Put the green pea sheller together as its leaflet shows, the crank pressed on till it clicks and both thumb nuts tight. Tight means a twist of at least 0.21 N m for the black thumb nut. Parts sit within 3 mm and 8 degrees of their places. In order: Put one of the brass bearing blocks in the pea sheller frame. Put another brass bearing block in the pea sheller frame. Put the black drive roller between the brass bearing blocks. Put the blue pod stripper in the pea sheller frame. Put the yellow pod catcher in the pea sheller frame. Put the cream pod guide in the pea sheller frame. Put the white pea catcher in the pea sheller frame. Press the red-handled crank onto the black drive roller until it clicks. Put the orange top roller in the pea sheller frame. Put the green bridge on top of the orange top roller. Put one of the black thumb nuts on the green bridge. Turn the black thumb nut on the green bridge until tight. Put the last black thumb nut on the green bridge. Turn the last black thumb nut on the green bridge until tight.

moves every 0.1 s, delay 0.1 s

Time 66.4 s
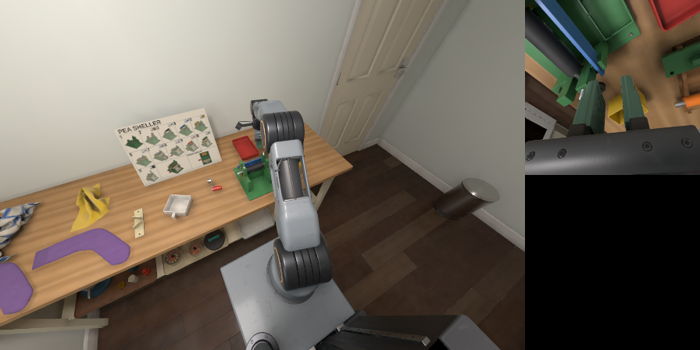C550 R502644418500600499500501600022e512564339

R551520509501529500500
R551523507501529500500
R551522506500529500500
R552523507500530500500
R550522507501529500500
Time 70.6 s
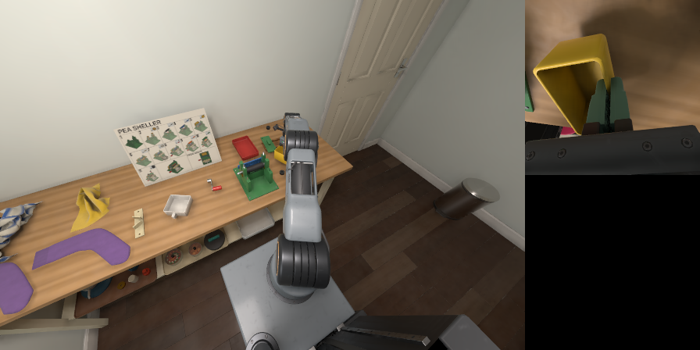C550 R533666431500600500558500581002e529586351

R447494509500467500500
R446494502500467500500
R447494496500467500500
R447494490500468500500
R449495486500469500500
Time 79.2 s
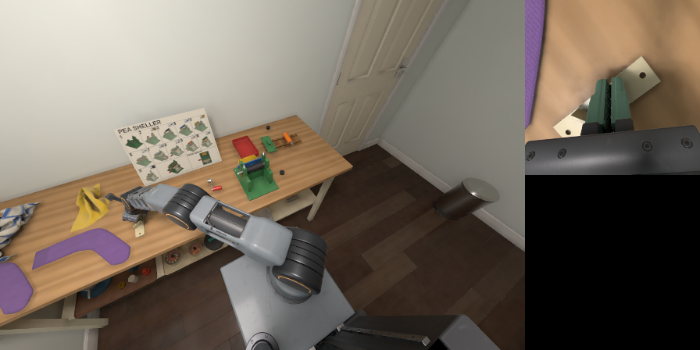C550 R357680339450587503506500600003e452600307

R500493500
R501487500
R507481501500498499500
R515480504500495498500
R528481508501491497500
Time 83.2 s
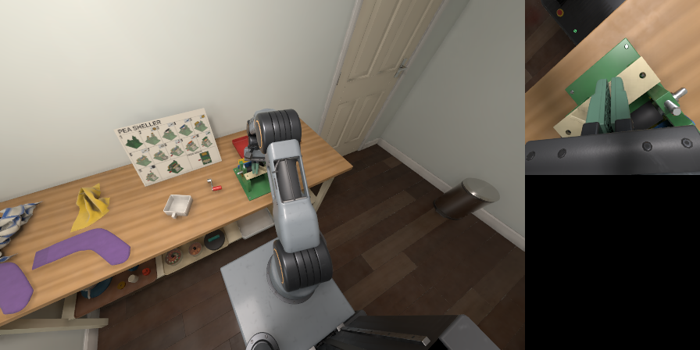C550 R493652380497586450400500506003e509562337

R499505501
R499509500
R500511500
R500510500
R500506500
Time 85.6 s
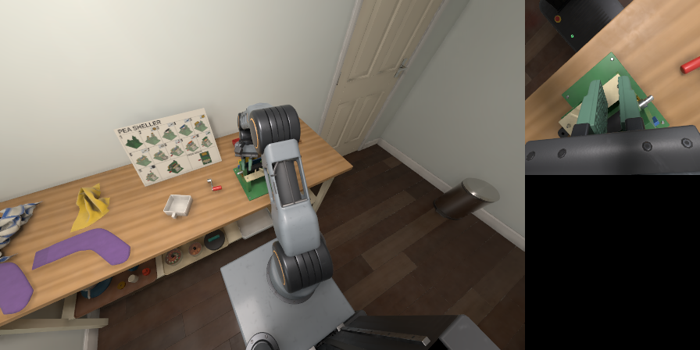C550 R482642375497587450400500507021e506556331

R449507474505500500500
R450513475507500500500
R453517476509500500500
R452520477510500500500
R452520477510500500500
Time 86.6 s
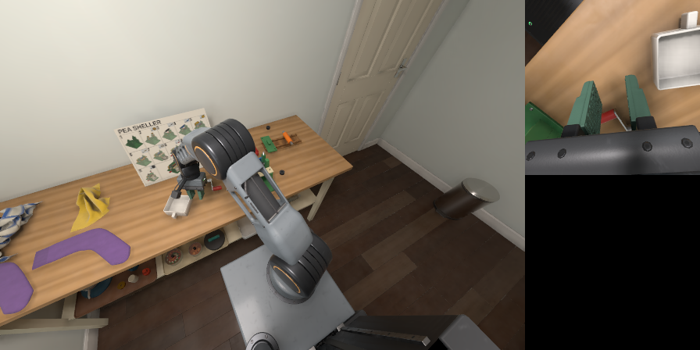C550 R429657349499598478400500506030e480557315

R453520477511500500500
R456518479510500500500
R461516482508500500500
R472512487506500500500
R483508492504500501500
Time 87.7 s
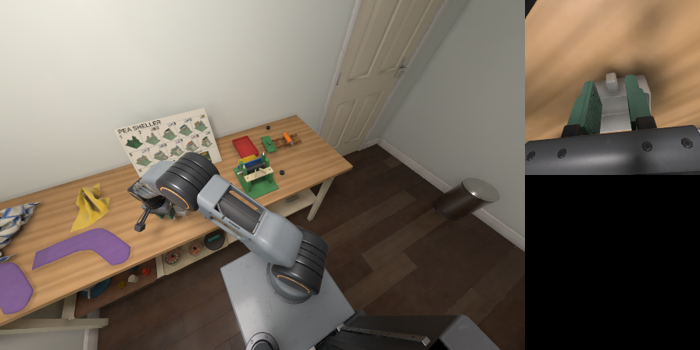C550 R400669336500600500400500506030e462570306

R502514502
R502518502
R501520502
R501519501
R500515500
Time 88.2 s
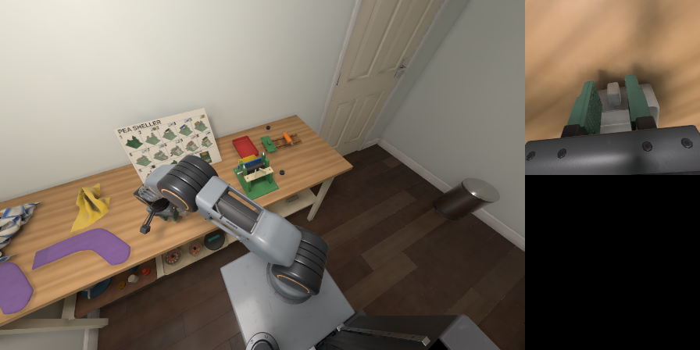C550 R401677336500600500400500506030e460574307

R500511500
R500505500
hold
hold
R500500500500500500470
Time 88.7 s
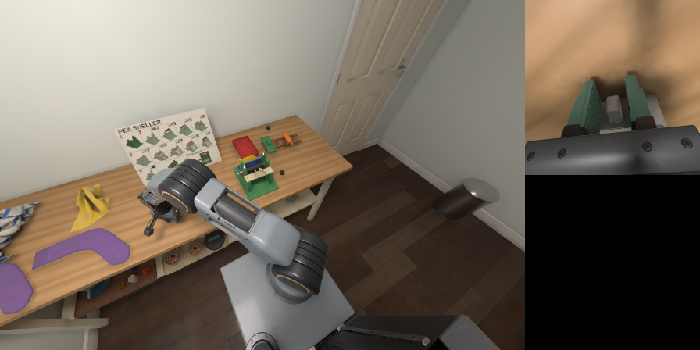C550 R401682336500600500400500506030e459577308

hold
hold
hold
hold
hold
hold
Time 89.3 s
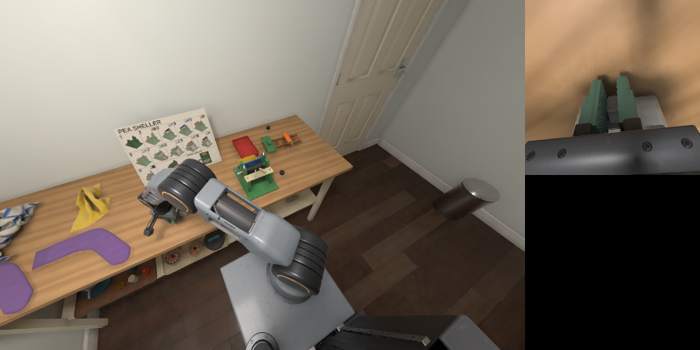C550 R401682336500600500400500506014e459577308

hold
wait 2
R500494500
R501488500
R506483500500499500500
R514482501501498500500
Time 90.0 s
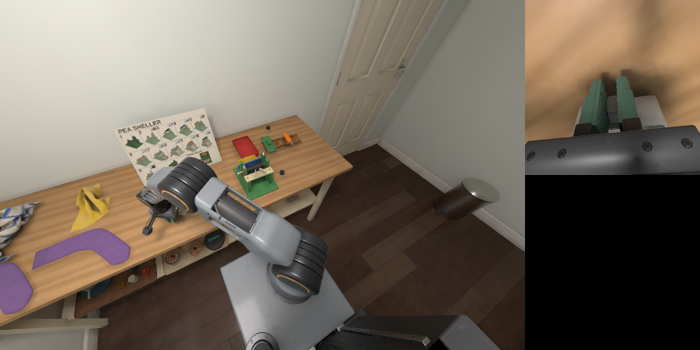C550 R402678336500600500400500506013e460575307

R527488501501496500500
R540495500500493500500
R549498500500492499500
R553498500500492499500
R555498500500491499500
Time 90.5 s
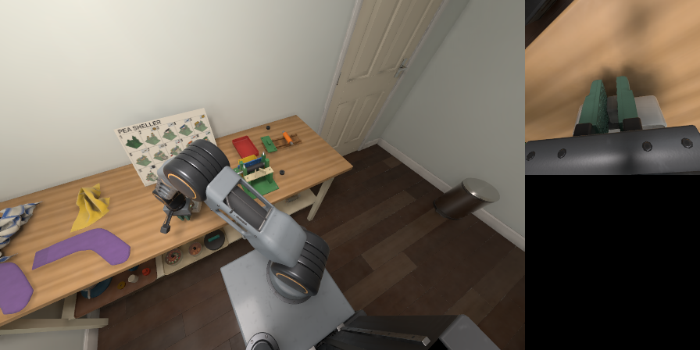C550 R421674336500600500400500495013e468563307

R554498500500491500500
R555498501500491500500
R555498501500491499500
R554498500500491499500
R555499500500491499500
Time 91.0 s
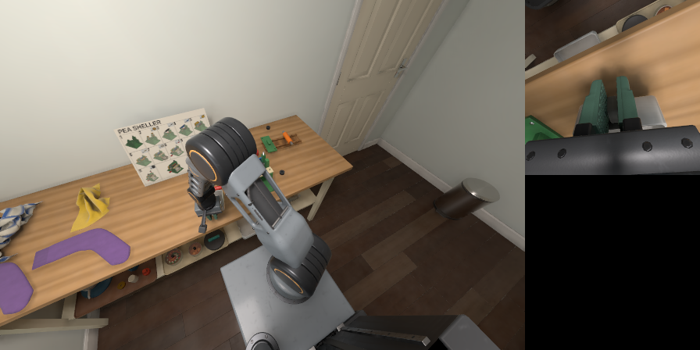C550 R451673336499600500402499478013e482551309

R554499501500491499500
R554498501500491499500
R555498502501491500500
R555498505501491500500
R554498510500492499500
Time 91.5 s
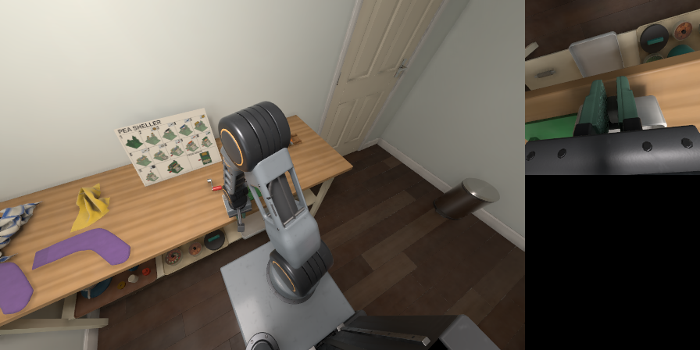C550 R480672336499600500408499462013e497544311

R554499515500492499500
R552499519500491499500
R550498523500491499500
R545498524501492499500
R539501523501494499500
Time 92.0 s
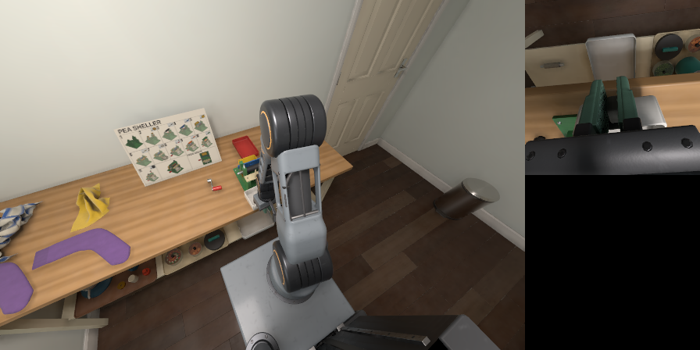C550 R507672345499600499415499447013e513543316

R525509519500496499500
R512516517500498499500
R503517513
R499514508
R498507503
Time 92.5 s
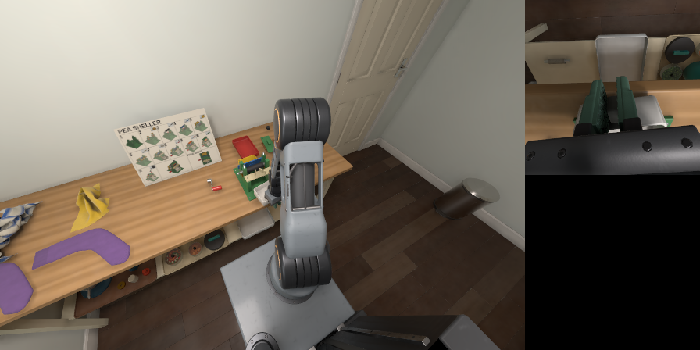C550 R516678353500600499418500443013e519548324

hold
hold
R500500501
hold
R497501504501499500500
R495501507
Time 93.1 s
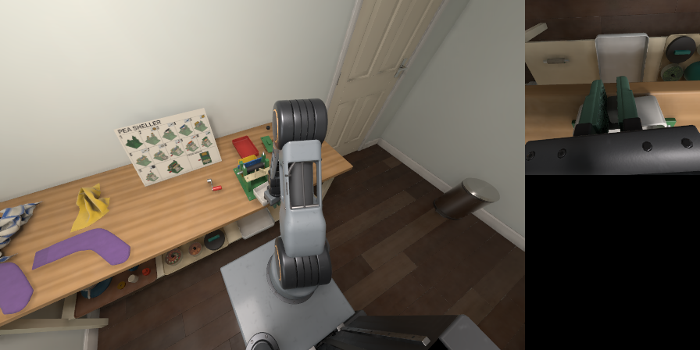C550 R516679353500600500418500443013e518549326

R497501508500499500500
R500500508500500500500
R501500506500502500500
R500500503500504500500
R496500501500506500500
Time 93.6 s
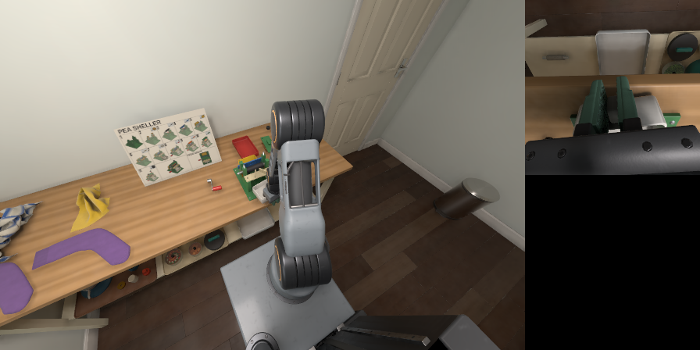C550 R515679357501600500418501443013e517550328

R493500501500509500500
R491500500501510500500
R492499500501508500500
R496499500500505500500
hold
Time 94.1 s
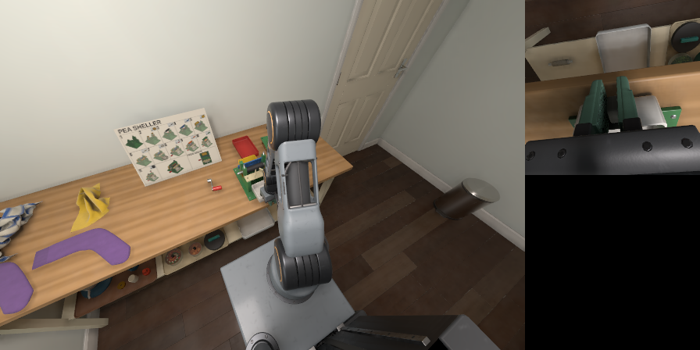C550 R512679357501600500411501454013e515551327

hold
R497500503
R494500507
R492500512
R491500516
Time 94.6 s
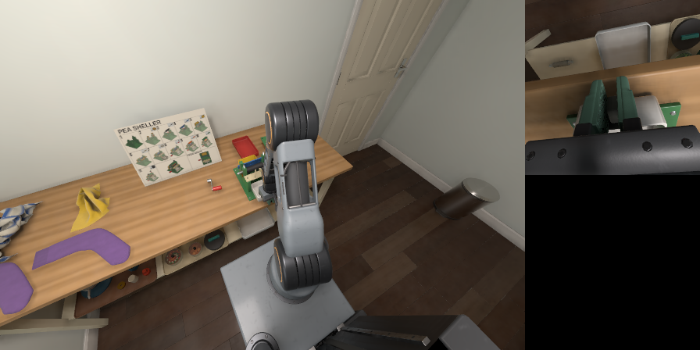C550 R510679359501600500410501456013e514551328

R491500518
R491500518
R492500515
R494500512
R496501508
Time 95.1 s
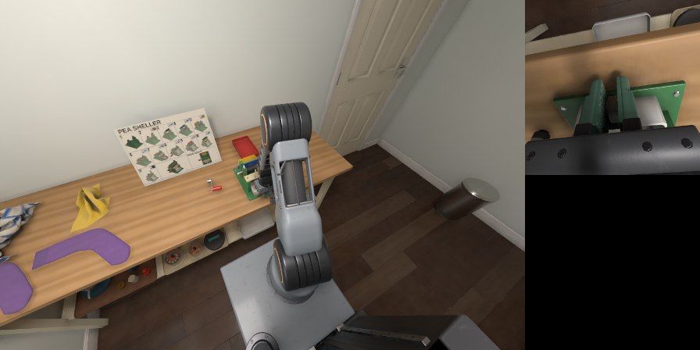C550 R505680367501600500410500456013e512554331

R497503505
hold
hold
R500503502500500499517
hold
hold
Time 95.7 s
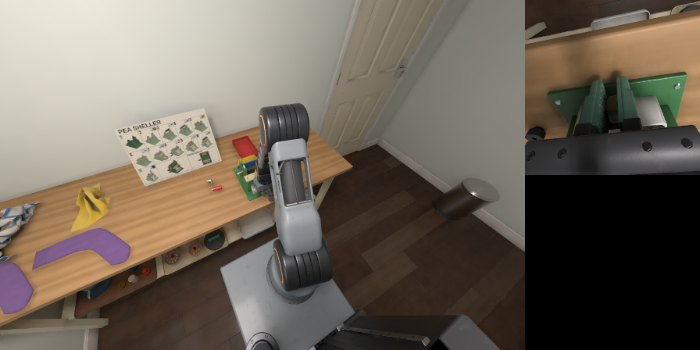C550 R504680370500600500410500456013e511555332

hold
hold
R500501500
hold
hold
R502495496
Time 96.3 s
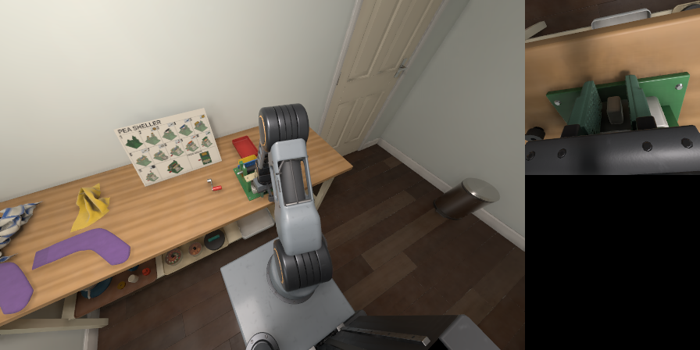C550 R504680370501600500410501456030e511555332

R503488493
R504477492
R503468494500499500510
R497464495500496500500
R488467495500492499500
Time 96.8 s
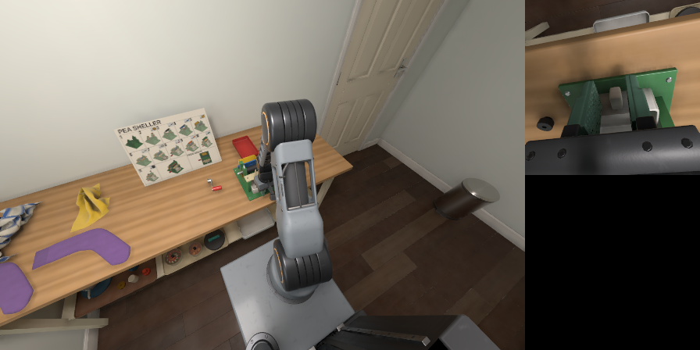C550 R505671367501600500411501455030e513549325

R473475495500485498500
R461483495500478497500
R453486494500472496500
R449488495499470495500
R447493498498468495500
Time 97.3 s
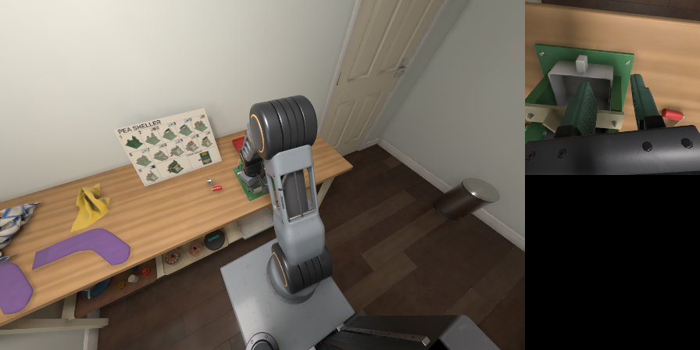C550 R490658364505600502430505429040e508543314

R446501504498467495500
R450511512498468495500
R453519517497469495500
R456524521497471495500
R459526523497473496500
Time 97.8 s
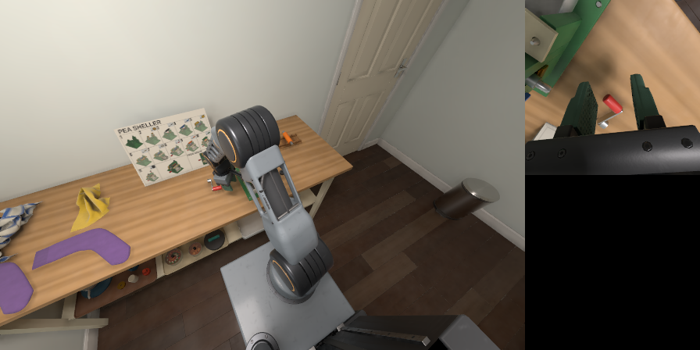C550 R463660368514599503483506402040e491552319

R465525522497476496500
R471522519498480497500
R480515513499486498500
R488509508499491499500
R495504504
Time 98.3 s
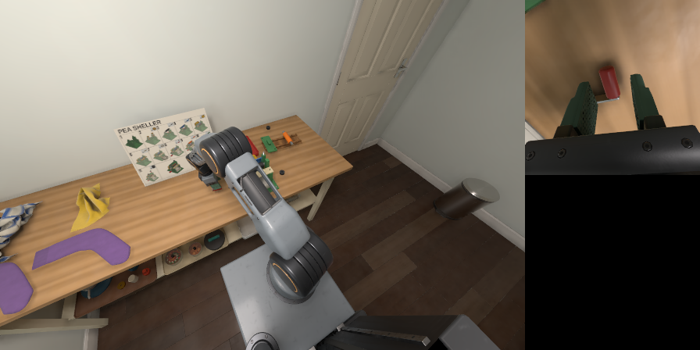C550 R445672378520598505523500403040e478569327

R499502502
hold
hold
R501505501500500500500
R501510501500499500500
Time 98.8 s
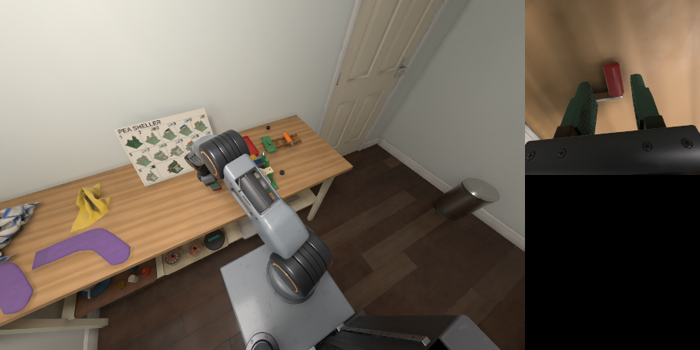C550 R444673380520598505526500404040e477571328

R501516501
R501520500
R501518500
R500513500
R500506500
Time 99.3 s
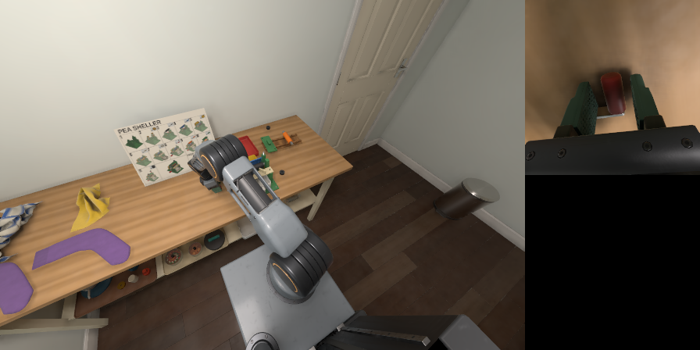C550 R444682380520598505527500404040e476576330

hold
hold
R500500500500500500460
hold
hold
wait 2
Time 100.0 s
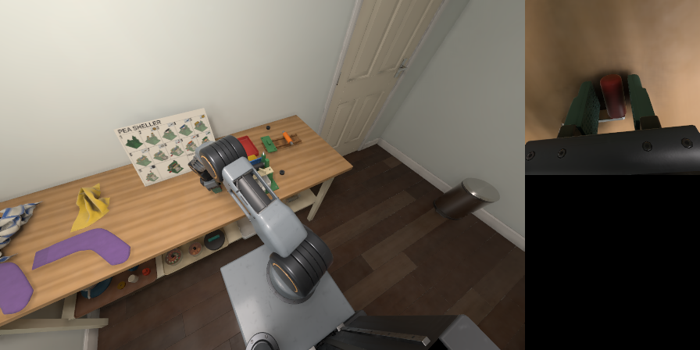C550 R444683380520598505527500404031e475578330

hold
hold
hold
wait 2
R500494500
R500487500500501500500
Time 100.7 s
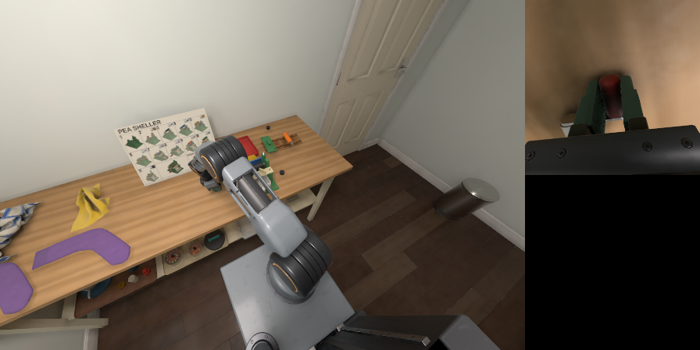C550 R444683380520598505527500404020e475578330

R500481501501506501500
R501478502502513502500
R502480504503523504500
R502485505504532506500
R502487505504536506500
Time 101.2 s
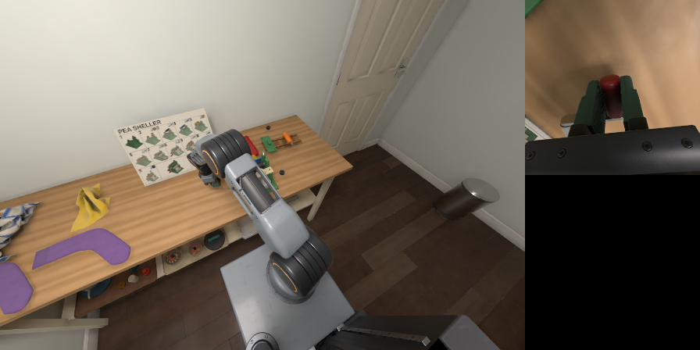C550 R445673381517599504502504400020e478572329

R502487505503536506500
R502487505502536506500
R502487506501537506500
R502487506501537505500
R502487506501536505500
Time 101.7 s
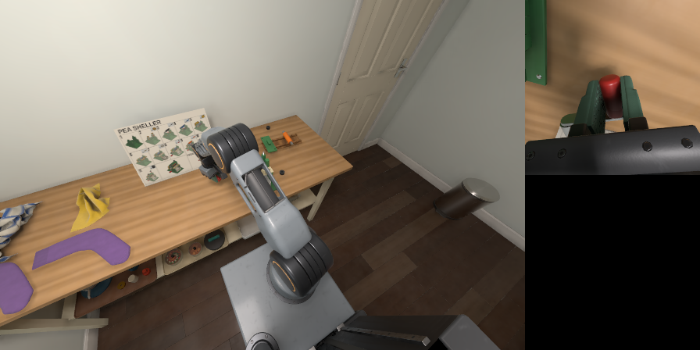C550 R446666384507600500437505422020e483567329

R502489505500536505500
R502491505499536505500
R502491506498536504500
R502491506498537504500
R502493505497536503500
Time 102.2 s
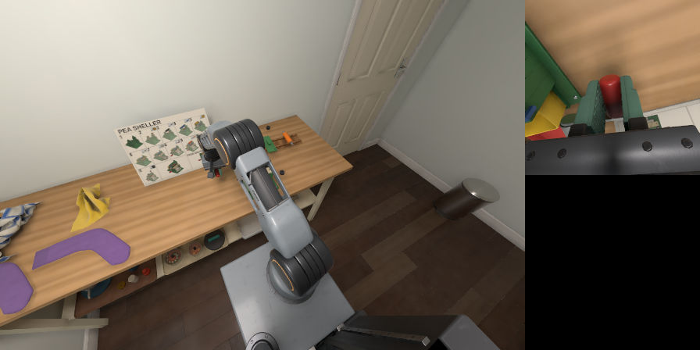C550 R447661387498600497402498480020e487565330

R502495505496536503500
R502496506496537503500
R503496506495537503500
R502495505495537503500
R502496505494536502500
